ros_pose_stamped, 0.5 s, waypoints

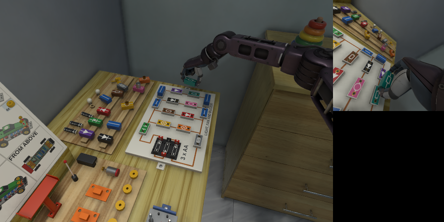R 515 -528 96, 0 1 -100, 100 -3 0, 27, tips 12 12 104, 12 66 105, 5 38 53, -9 35 47, -18 35 43. Base. Camera 315 99 568, 31 -65 -70, -90 -45 2
pose: {position: {x: 0.5146, y: -0.5280, z: 0.0962}, orientation: {x: -0.719, y: -0.695, z: 0.000, w: 0.003}}
gripper: {position: 0.0269}
thumb: {thumb_x: 0.0122, thumb_y: 0.0124, thumb_z: 0.1041}
index: {index_x: 0.0121, index_y: 0.0660, index_z: 0.1051}
middle: {middle_x: 0.0055, middle_y: 0.0378, middle_z: 0.0526}
ring: {ring_x: -0.0088, ring_y: 0.0354, ring_z: 0.0471}
little: {little_x: -0.0184, little_y: 0.0355, little_z: 0.0429}
base: {forward: 0.0000, left: 0.0000, turn_left: 0.000}

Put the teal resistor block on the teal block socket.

pose: {position: {x: 0.4990, y: -0.5483, z: 0.0547}, orientation: {x: -0.639, y: -0.769, z: -0.003, w: -0.001}}
gripper: {position: 0.0117}
thumb: {thumb_x: 0.0136, thumb_y: 0.0256, thumb_z: 0.1022}
index: {index_x: 0.0136, index_y: 0.0536, index_z: 0.1032}
middle: {middle_x: 0.0055, middle_y: 0.0378, middle_z: 0.0525}
ring: {ring_x: -0.0080, ring_y: 0.0347, ring_z: 0.0477}
little: {little_x: -0.0178, little_y: 0.0346, little_z: 0.0427}
base: {forward: 0.0000, left: -0.0001, turn_left: 0.000}
